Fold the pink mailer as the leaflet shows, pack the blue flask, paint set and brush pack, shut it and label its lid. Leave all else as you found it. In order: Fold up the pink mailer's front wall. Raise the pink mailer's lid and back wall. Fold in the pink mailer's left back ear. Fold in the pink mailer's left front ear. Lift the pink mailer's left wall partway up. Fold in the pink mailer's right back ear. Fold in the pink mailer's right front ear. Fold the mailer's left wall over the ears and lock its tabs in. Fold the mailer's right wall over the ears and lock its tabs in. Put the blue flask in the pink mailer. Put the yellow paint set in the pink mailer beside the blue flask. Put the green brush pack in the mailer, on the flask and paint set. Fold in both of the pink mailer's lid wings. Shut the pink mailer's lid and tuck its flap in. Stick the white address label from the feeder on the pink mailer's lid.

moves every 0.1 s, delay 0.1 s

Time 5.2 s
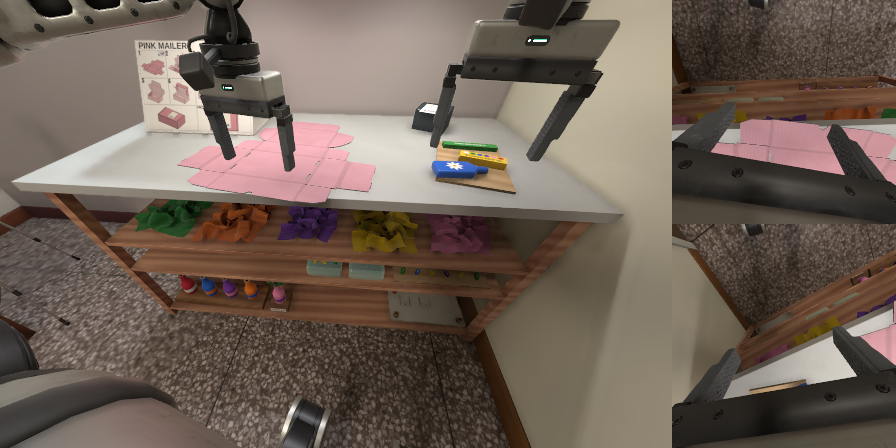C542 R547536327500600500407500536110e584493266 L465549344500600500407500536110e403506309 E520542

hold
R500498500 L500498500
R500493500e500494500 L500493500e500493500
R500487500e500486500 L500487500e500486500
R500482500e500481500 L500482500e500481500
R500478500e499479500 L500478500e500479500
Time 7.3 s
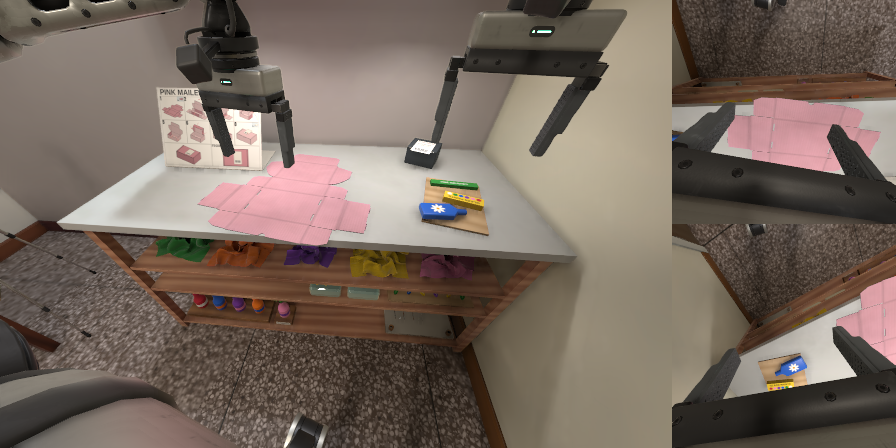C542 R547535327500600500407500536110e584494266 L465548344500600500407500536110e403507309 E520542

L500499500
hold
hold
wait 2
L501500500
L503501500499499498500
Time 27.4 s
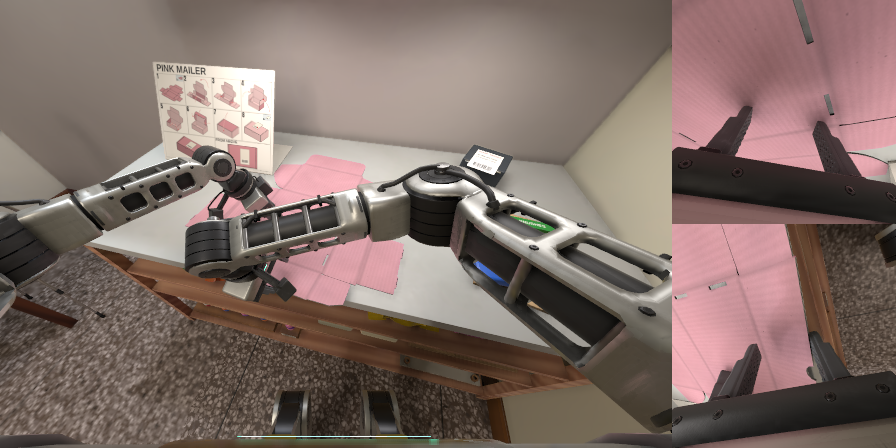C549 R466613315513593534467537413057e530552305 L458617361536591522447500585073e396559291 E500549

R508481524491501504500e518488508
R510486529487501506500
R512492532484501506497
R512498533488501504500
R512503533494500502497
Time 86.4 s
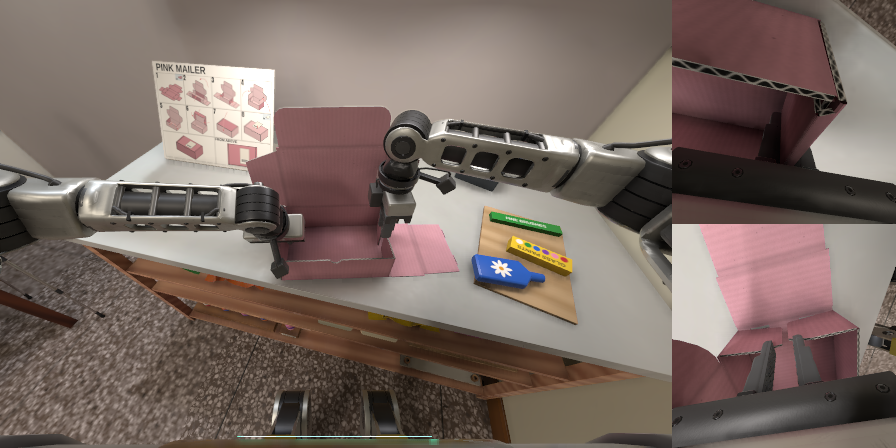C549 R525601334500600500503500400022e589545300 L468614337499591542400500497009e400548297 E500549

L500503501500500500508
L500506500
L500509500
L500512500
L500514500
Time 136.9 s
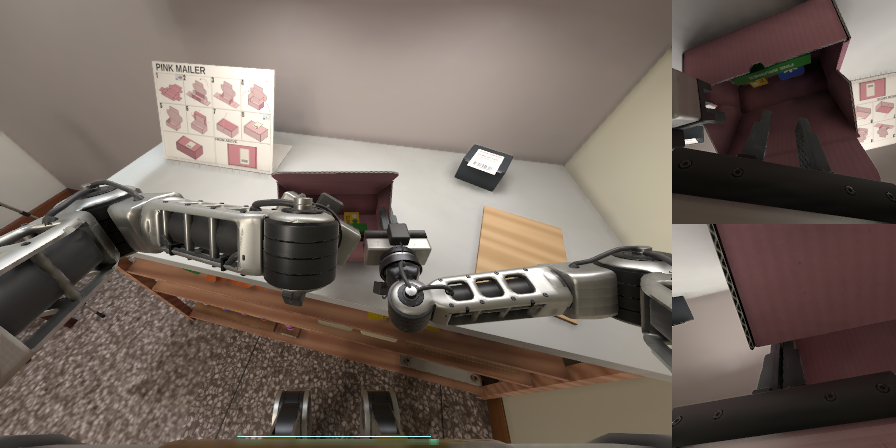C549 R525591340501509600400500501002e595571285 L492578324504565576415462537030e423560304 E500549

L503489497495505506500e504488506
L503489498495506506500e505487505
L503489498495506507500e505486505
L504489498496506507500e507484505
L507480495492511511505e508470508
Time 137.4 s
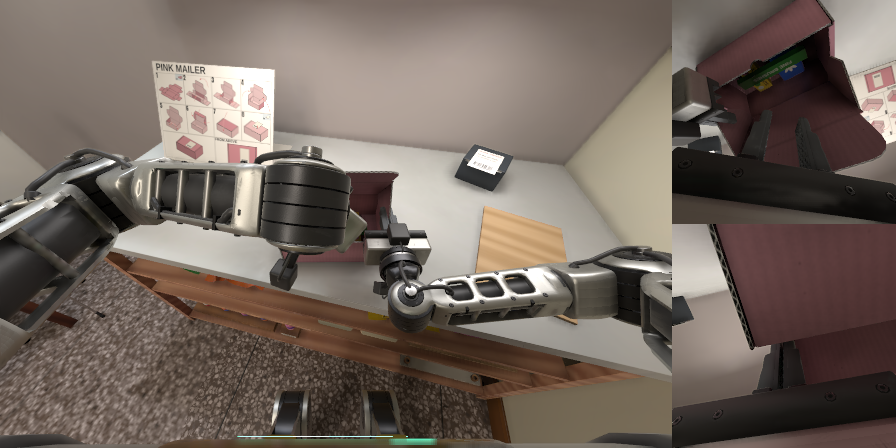C549 R525591340501509600400500501002e595571285 L494572322503572569425456550030e426551308 E500549

L511463492485521518500e509444509
L515451489481530522506e508425504
L516449487480533522500e508421495
L511459495483530518505e504436489
L503475510489523512500e496460489
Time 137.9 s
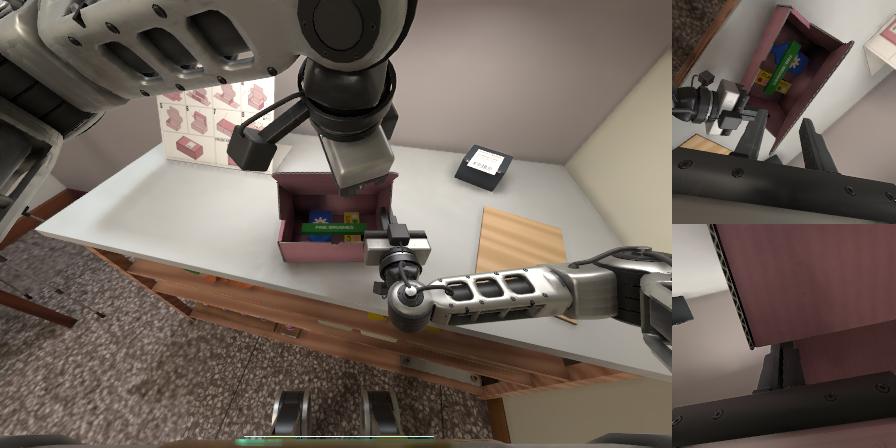C549 R525591340501509600400500501002e595571285 L501550317501590544475457587044e431519310 E500549

L495491522496515507505e490481492
L491503528502508503500e488498497
L489510531505504501504
L488512531505502501500
R500500500 L489511529505502501503
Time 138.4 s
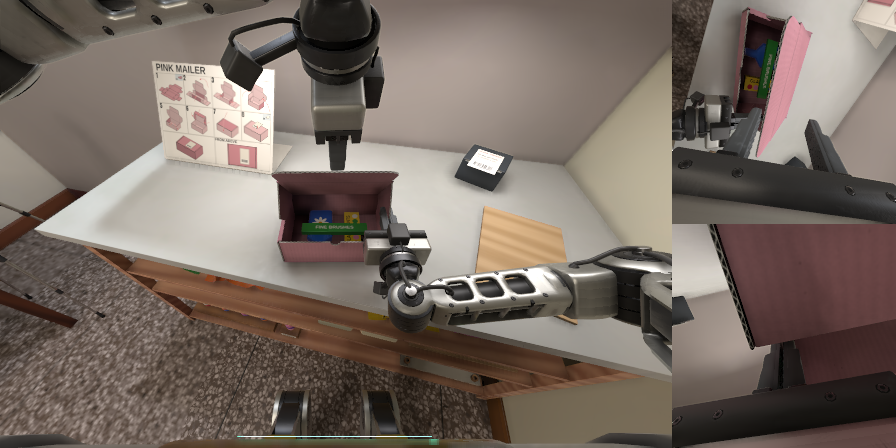C549 R525591340501509600400500501002e595571285 L498548329501591541498459591053e426510306 E500549

L491509526504502501500
L493506518503501501504
L497503508
hold
hold
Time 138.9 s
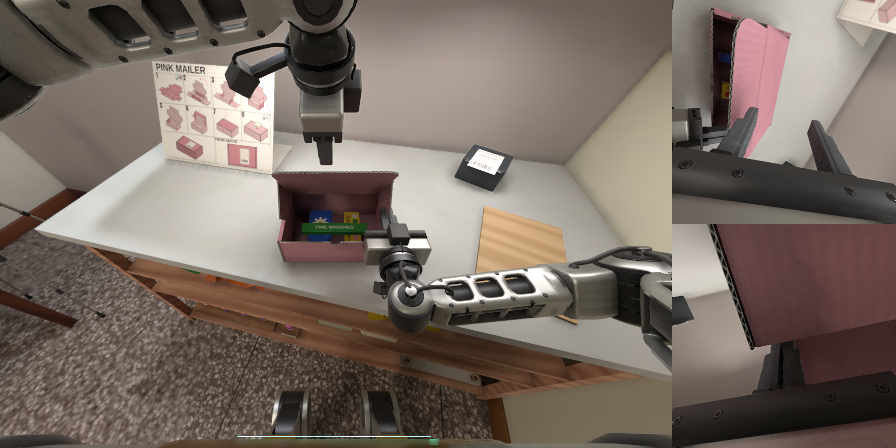C549 R525591340501509600400500501002e595571284 L494552341501588547501453588060e423514307 E500549

L501506493500501500500
L502513488
L501516486499500500500
L500517487498500500503
L500521490497500500503
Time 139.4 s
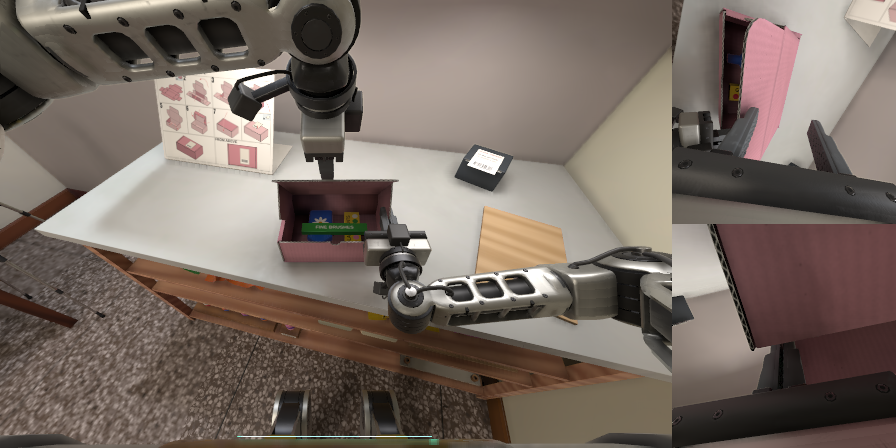C549 R525591340501508600400500501002e595571284 L494557336501589546501454589059e422516307 E500549

L500524493497500500505
L500524499497500500500
L500525504497500500507e501511502
L500524508497500500500e501510502
L500523510497500500500e502511502
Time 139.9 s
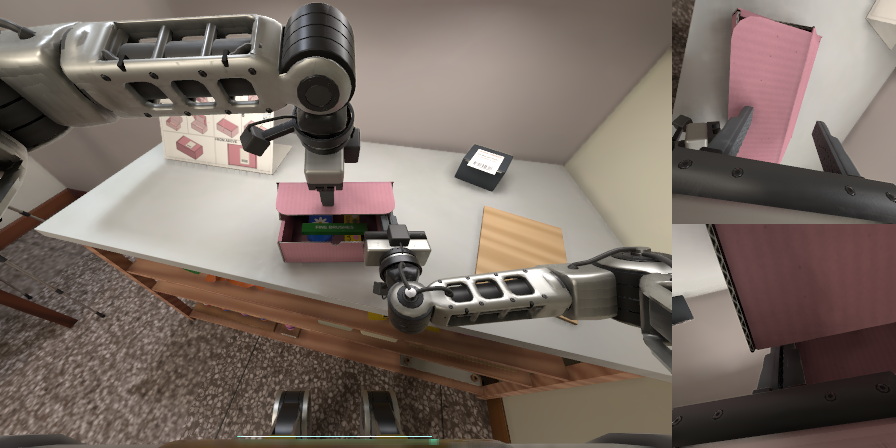C549 R525591340501508600400500501002e595571284 L494569335501591541501459591071e422521308 E500549

L500521513497500500500
L500521514497500500496
L500518514497500500500
L500515514497500500500
L500510510
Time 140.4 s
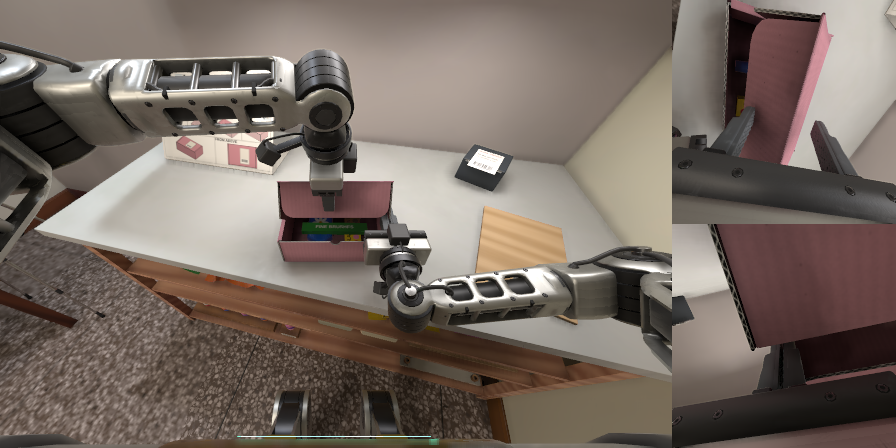C549 R525591340501509600400500501002e595571285 L495578341501594535501465594067e423527309 E500549

L500504504500500500500
hold
L500501501501500500467
hold
hold
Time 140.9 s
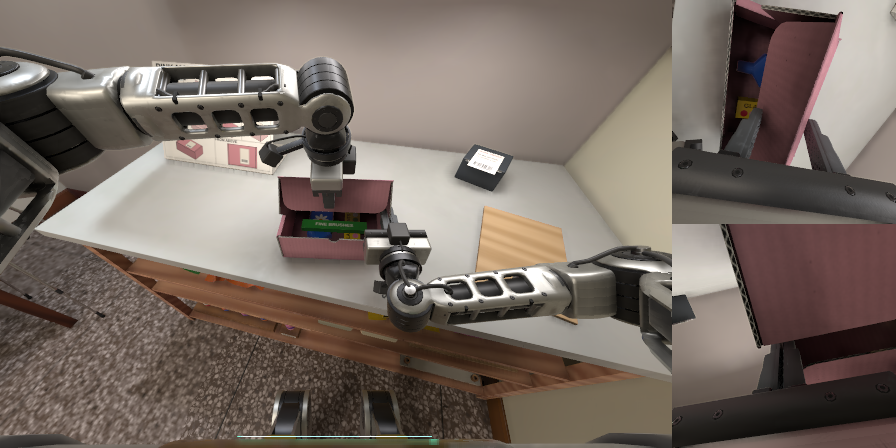C549 R525591340502509600400500502002e595571285 L494580343500594534502466594039e424528309 E500549

L501500500
hold
hold
R499500499501499500512
hold
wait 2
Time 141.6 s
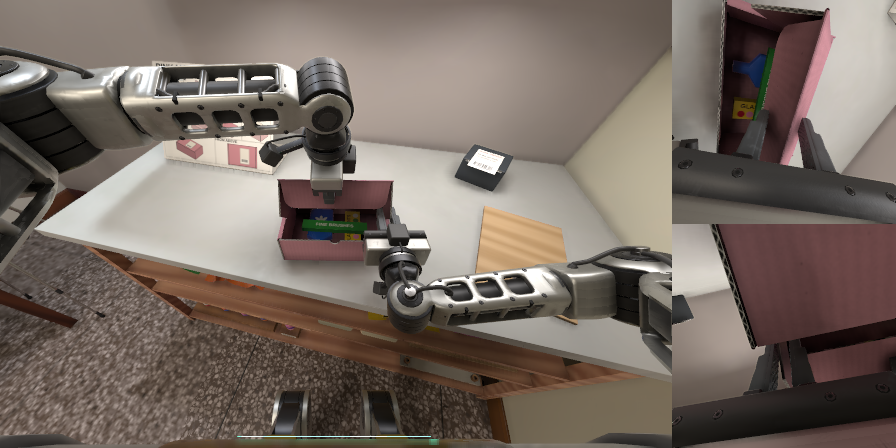C549 R525591340501509600400500501014e595571285 L495580343500594535502465594036e424528309 E500549

R501499494
R501498483500501500500
R503498474500500497500
R506499470501498492500e506501494
R512499477503494483504e516490493 L500503499503500500500
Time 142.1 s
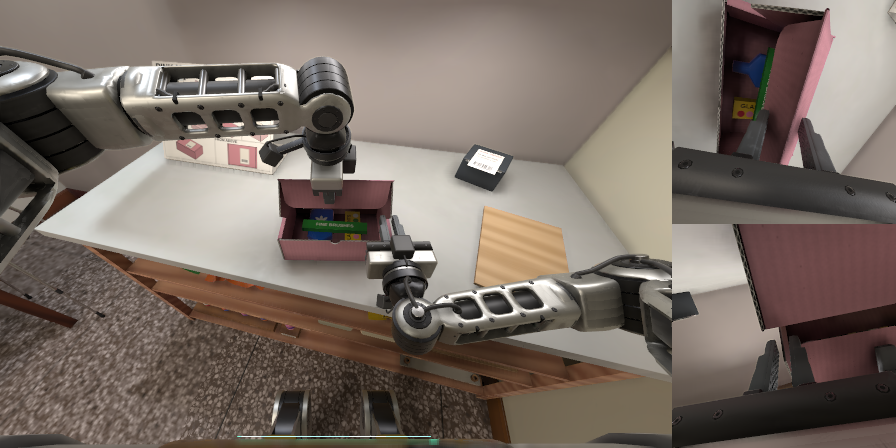C549 R525590331501508600400504500014e595573283 L495580343501594535502465594036e424528309 E500549

R518501491506489471500e528476490 L500508497510501500500
R523504500509486464503e533468486 L500514494517501500500
R525505502511487462500e532468483 L499520492521501500500
R529505508511491463500e528470482 L499522492521500500500
R535506518508497466500e523477479 L499522492520500499500
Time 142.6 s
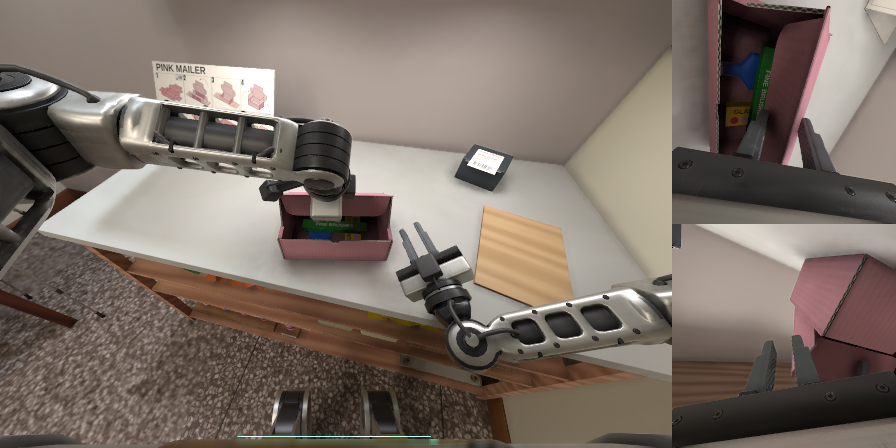C549 R537592328482499598422561486020e609560276 L495586340502581559502441581036e422530309 E500549

R541506528504504472500e518483480 L499519492508500500500
R543505535499510480500e510487489 L499514490487500501496
R543505538496513484500e505487498 L499509489474500501510
R543505539496514485500e500491504 L499505488470500500508
R544505539497515486503e497494508 L500505488472500500507
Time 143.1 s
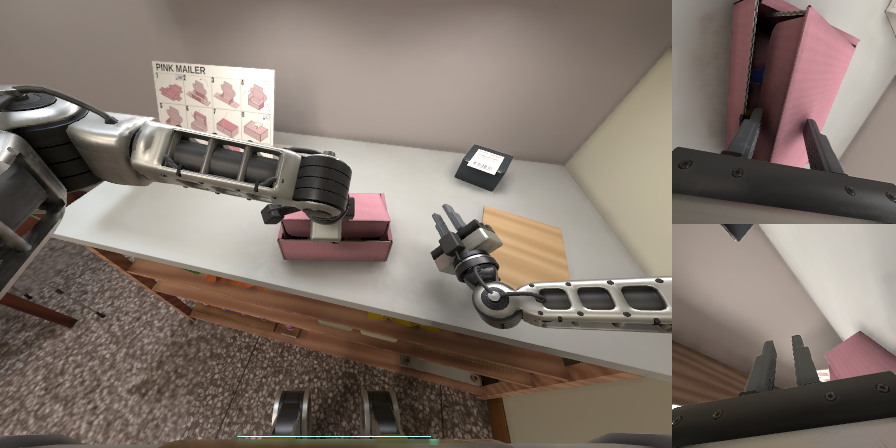C549 R560595345495504600455589494020e617551269 L494593334501587549502451587048e423534309 E500549

R544506539497515486500e495498510 L500509487475500501500
R543505539498515485500e492500514 L500512489482500501515
R543505539498515485500e489500518 L499515493490500500500
R542505538499514485500e487502519 L499516497496500500508
R541505537499514485500e484505520 L499516498
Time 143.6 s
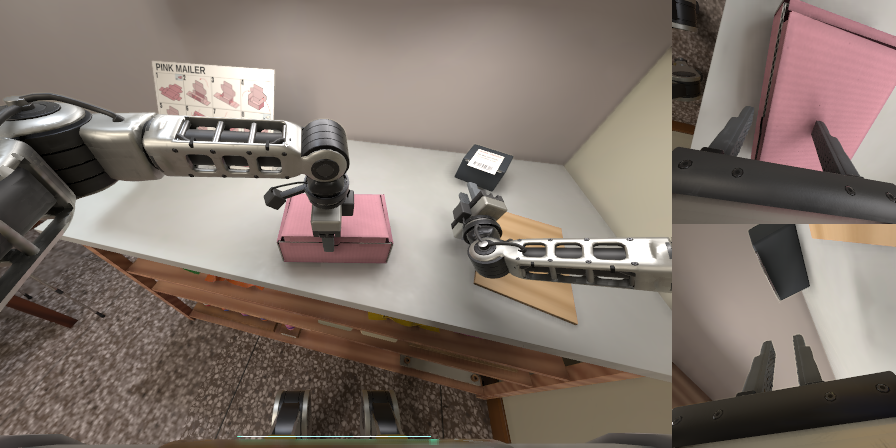C549 R585597366525506597482598499023e614549275 L494598329501598518503482598078e423537309 E500549

R536505533499513488500e483507519 L500512499
R527504525500509491500e485507516
R517503515500506494500
L499505500
R500501501
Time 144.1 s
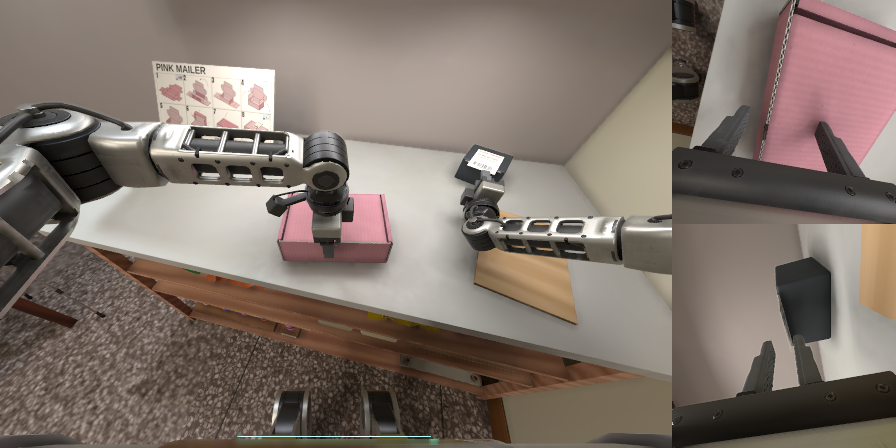C549 R600599380542500591500600500023e606552284 L494601329501598519503481598078e423538309 E500549

hold
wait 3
R500502501
hold
hold
hold
